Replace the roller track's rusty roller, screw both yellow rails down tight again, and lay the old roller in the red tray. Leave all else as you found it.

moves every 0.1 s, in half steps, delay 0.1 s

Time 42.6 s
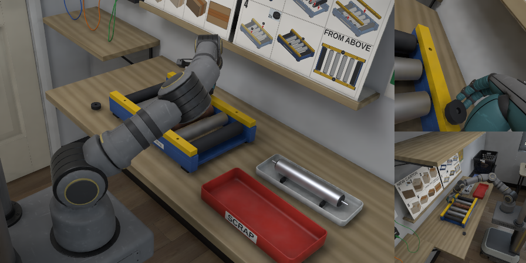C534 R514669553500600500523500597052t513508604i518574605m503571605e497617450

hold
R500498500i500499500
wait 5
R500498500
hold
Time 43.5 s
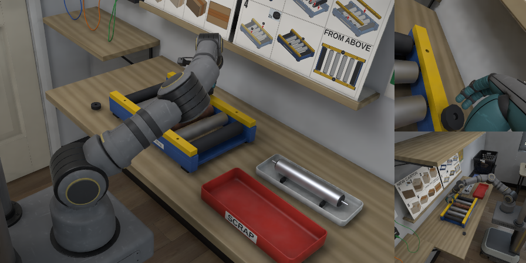C534 R514668555500600500523500597050t513508604i518571605m503571605e496618452

hold
Rt500505500i500495500m500495500
hold
R500500498500498500500t500505500i500495500m500495500
R500500498500496500500t499504500i500495500m500495500
Rt499504500i500495500m500495500
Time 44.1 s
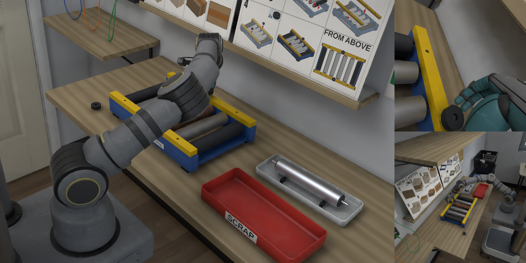C534 R514669555500600500522500598040t513513604i518565605m503565605e496618452

R500498500500496500500t500504500i500495500m500495500
R500498500500494500500t500504500i500495500m500495500
R500498500500492500500t500504500i500495500m500495500
R502498498500490500500t500504500i500495500m500495500
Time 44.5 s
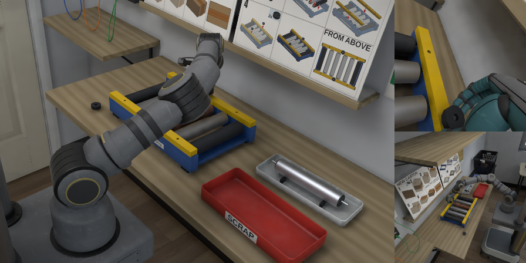C534 R514668555500600500519500598031t513516604i518560605m503560605e497618452

R502498498500490500500t500504500i500501500m500500499
R502500498500488500500t500504500m500501500
R500500498500488500500i500496499m500497499
R500496498500488500500t500508498i500491498m500494499
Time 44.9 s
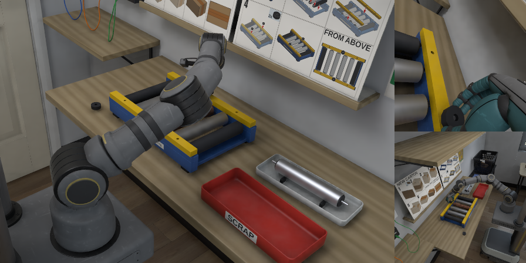C534 R514668555500600500512500599028t513520605i518561605m503560605e498620452

R500492498t501514496i499487497m500492498
R500488498t501515496i499488497
R502486498t501515496i499488497m501493498
R502484498m501493498
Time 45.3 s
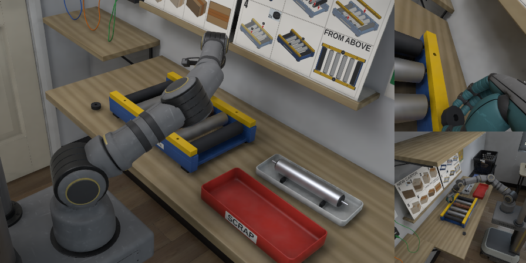C534 R514667555500600500509500600025t513520604i517558605m503558605e498621452

R500484498
R500484498
R500484498
R500486500
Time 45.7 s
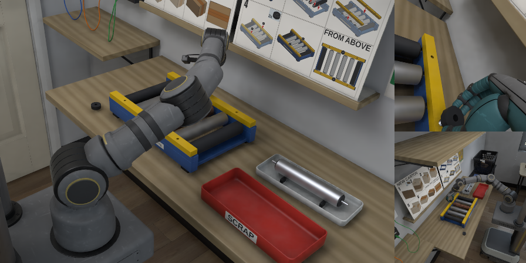C534 R514665555500600500509500600025t513520604i517558605m503557605e498620452

R500492500
hold
hold
R517498487500508500500
R537498476500518500500
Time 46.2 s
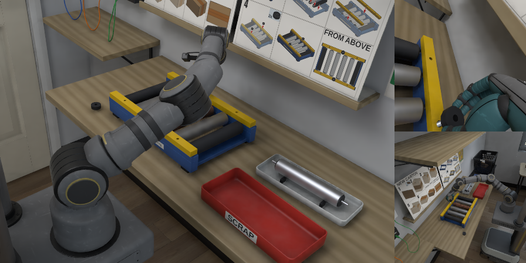C534 R514664555500600500509500600025t513520604i517558605m503557605e497620452

R566500458500530500500e510488465
R583500445500538500500e512488459
R597500437500544500500e510486457
R601500435500546500500
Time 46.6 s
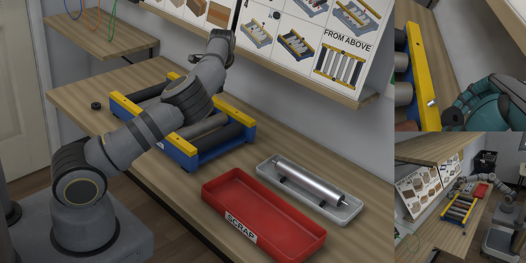C534 R523664549500600500523500597025t513520604i517558605m503557605e499618447

R605500432500546500500
R605500432500546500500
R605500432500548500500
R603502434500548500500
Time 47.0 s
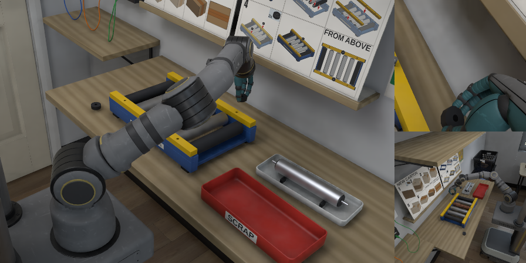C534 R540664538500600500548500587025t513520604i517558605m503557605e499615441

R599518437500546500500
R591540443500540498500
R564574459500528498500e516524495
R535600478500516498500e520532499
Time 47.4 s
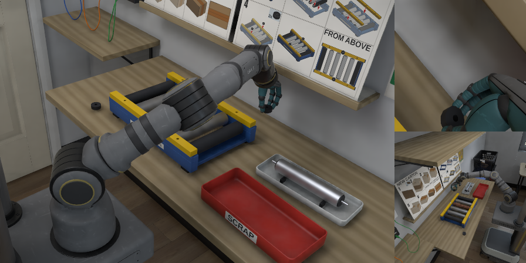C534 R557667527499600500570500571025t513520604i517558605m503557605e500615439

R512602491
R502588498500502500500
R500562498
R500544498
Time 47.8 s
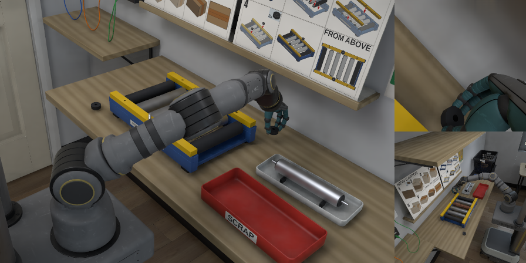C534 R562683524500600500575500566025t513520604i517558605m503557605e503620440

R500524500
hold
hold
hold
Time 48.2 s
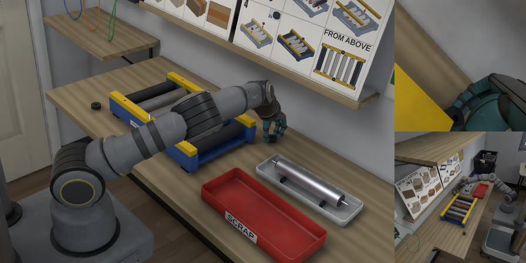C534 R562689524500600500575500566025t512520604i517557605m503557605e503622440

Rt501508498i500495499m500497499
Rt501500500i500499500m500499500
Rt500499500i500501500m500501500
Rt500499500i500502500m500502500
R500496498t500499500i500503500m500503500
R500490500t500498500i500503500m500503500
R500472500t500492500i500508500m500510500
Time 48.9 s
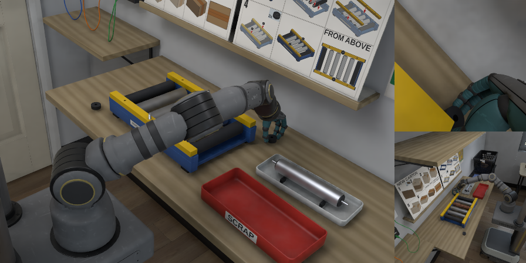C534 R562689524500600500575500566030t513517604i518560605m503559605e503622440

R500450500t500488500i500512500m500513500
R502420498t500490500
R498396498
R476388497e479458485
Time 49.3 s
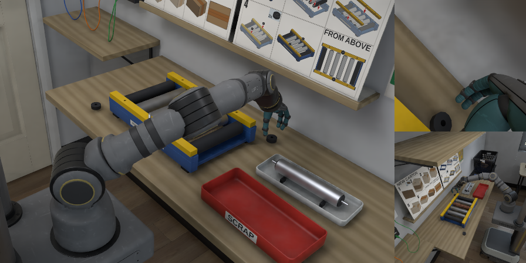C534 R562679524500600500575500566052t513507605i518571605m503572606e502619440

R448396497i500501500
R414430495
R389462492
R373490491
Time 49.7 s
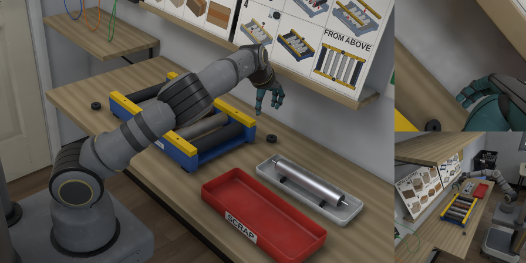C534 R549663523500600500575499566055t513505604i518573605m503573605e495607435

R367500489e436432473
R367502489e433440480
R367504489e429444484
R367502491e423448490
